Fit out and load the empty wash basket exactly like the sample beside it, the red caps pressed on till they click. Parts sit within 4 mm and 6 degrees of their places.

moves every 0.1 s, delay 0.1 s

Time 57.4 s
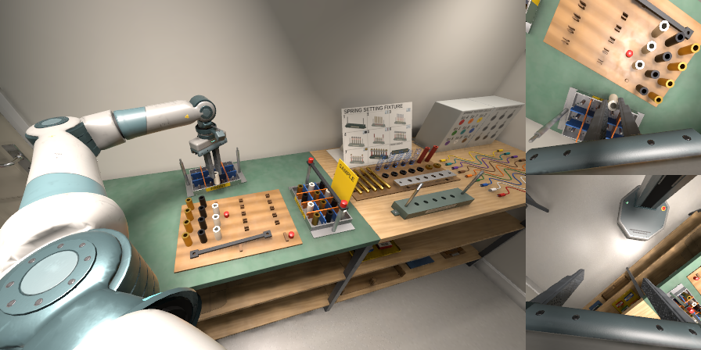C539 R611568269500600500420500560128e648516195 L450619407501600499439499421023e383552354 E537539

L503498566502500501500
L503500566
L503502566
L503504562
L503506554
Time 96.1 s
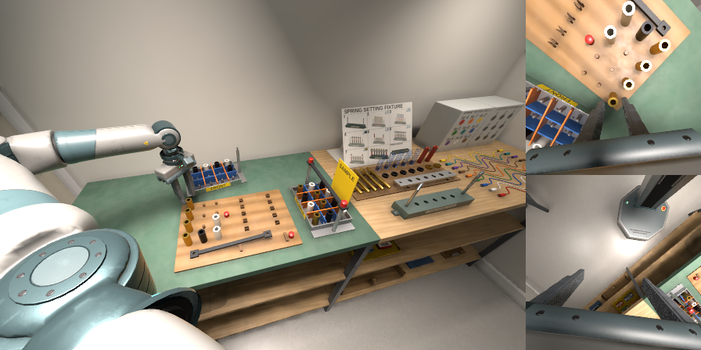C539 R611568269500600500420500560128e648516195 L424632384500600500454500411038e361551329 E537539

L500509499
L501506499
hold
hold
hold
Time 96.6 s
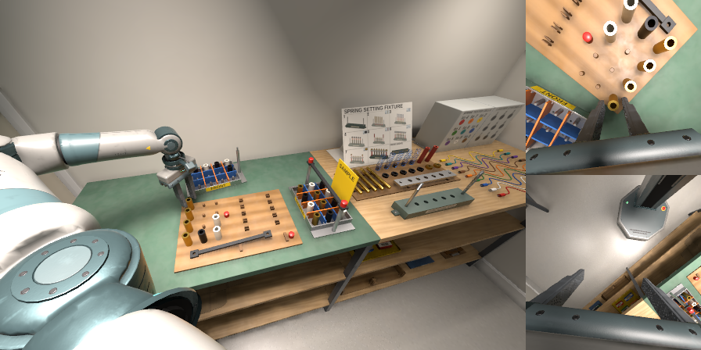C539 R611568269500600500420500560128e648516195 L424636384500600500454500411038e361551329 E537539

L500499499501500500477
hold
hold
L499499498500500500500
hold
L500495499
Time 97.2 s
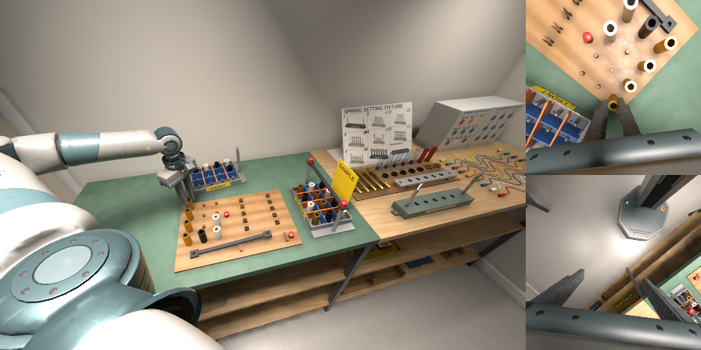C539 R611568269500600500420500560128e648516195 L424636384500600500454500411023e361551329 E537539

L500489499
L500475499
L501463501
L507457514
L513458529
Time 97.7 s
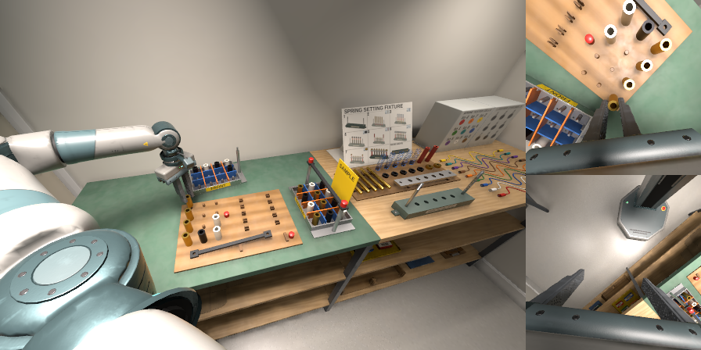C539 R611568269500600500420500560128e648516195 L424630384500600500454500411023e360551328 E537539

L520468545
L524479556
L526489562
L527495563
L527498564e547503547
